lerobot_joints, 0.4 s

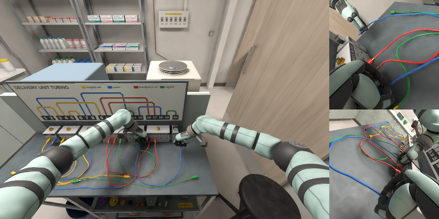R joints 56 41 -66 81 109 -58 -30, 474 -86 64, 0 0 -100, 13 99 0, 0, tips 15 31 90, 16 45 91, 6 37 53. L joints 53 32 -50 63 106 -82 -32, 511 137 44, -5 18 -98, -9 98 18, 0, tips 16 -31 90, 16 -45 92, 6 -38 53. Torso joints 360. Base. Head 0 38. Camera 86 -1 642, 77 0 -63, 0 -100 0
{"right_j1.pos": 56.1, "right_j2.pos": 41.1, "right_j3.pos": -66.3, "right_j4.pos": 81.0, "right_j5.pos": 109.5, "right_j6.pos": -57.5, "right_j7.pos": -29.7, "right_grip.pos": 0, "right_thumb_x.pos": 14.7, "right_thumb_y.pos": 31.1, "right_thumb_z.pos": 90.1, "right_index_x.pos": 15.9, "right_index_y.pos": 44.9, "right_index_z.pos": 91.3, "right_middle_x.pos": 5.5, "right_middle_y.pos": 37.5, "right_middle_z.pos": 53.3, "left_j1.pos": 52.8, "left_j2.pos": 31.8, "left_j3.pos": -50.5, "left_j4.pos": 62.8, "left_j5.pos": 105.8, "left_j6.pos": -82.2, "left_j7.pos": -32.3, "left_grip.pos": 0, "left_thumb_x.pos": 16.4, "left_thumb_y.pos": -30.7, "left_thumb_z.pos": 89.9, "left_index_x.pos": 16.3, "left_index_y.pos": -44.7, "left_index_z.pos": 91.9, "left_middle_x.pos": 5.6, "left_middle_y.pos": -38.1, "left_middle_z.pos": 52.7, "t1.pos": 359.7, "forward.pos": 0.0, "left.pos": 0.0, "turn_left.pos": 0.0, "pan.pos": 0.0, "tilt.pos": 38.0}

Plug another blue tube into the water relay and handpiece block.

{"right_j1.pos": 56.1, "right_j2.pos": 40.7, "right_j3.pos": -66.2, "right_j4.pos": 80.1, "right_j5.pos": 109.8, "right_j6.pos": -57.6, "right_j7.pos": -30.3, "right_grip.pos": 0, "right_thumb_x.pos": 15.5, "right_thumb_y.pos": 36.4, "right_thumb_z.pos": 87.8, "right_index_x.pos": 16.9, "right_index_y.pos": 39.7, "right_index_z.pos": 88.3, "right_middle_x.pos": 5.5, "right_middle_y.pos": 37.1, "right_middle_z.pos": 53.6, "left_j1.pos": 53.2, "left_j2.pos": 31.5, "left_j3.pos": -50.3, "left_j4.pos": 61.7, "left_j5.pos": 106.0, "left_j6.pos": -82.3, "left_j7.pos": -32.7, "left_grip.pos": 1, "left_thumb_x.pos": 14.9, "left_thumb_y.pos": -35.6, "left_thumb_z.pos": 87.9, "left_index_x.pos": 16.6, "left_index_y.pos": -40.1, "left_index_z.pos": 88.6, "left_middle_x.pos": 5.6, "left_middle_y.pos": -37.6, "left_middle_z.pos": 53.3, "t1.pos": 359.7, "forward.pos": 0.0, "left.pos": 0.0, "turn_left.pos": 0.0, "pan.pos": 0.0, "tilt.pos": 37.8}
